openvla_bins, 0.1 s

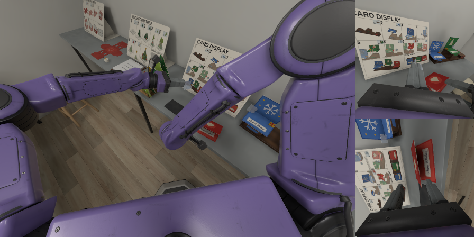R 91 22 558, 51 -15 85, -34 87 36, 58. L 19 -167 559, 92 -5 39, 28 77 -57, 0. Base. Camera 574, 0 -56 -83

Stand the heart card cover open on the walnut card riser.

128 128 128 128 128 128 157 128 128 128 128 128 128 1 128 128 128
